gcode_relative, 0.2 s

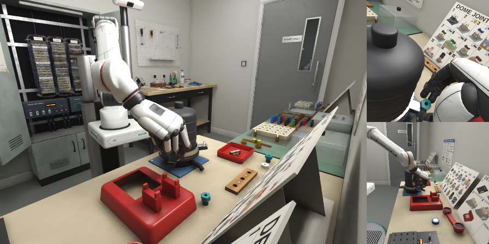R 659 -34 89, -14 21 -97, 85 53 -1, 29, tips 22 42 176, 33 92 178, 9 92 178, -14 57 93, -31 57 83. Base. Camera 1122 -361 361, -74 61 -29, 63 77 1

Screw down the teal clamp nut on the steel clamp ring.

G91 G1 X1.3 Y0.3 Z0.1 A0.1 B0.1 C19.4 S20.9
M100 (thumb) 0.3 3.9 1.0
M100 (index) 0.0 -6.0 0.0
M100 (middle) 0.1 -4.2 0.1
M100 (little) 0.9 -1.7 1.8
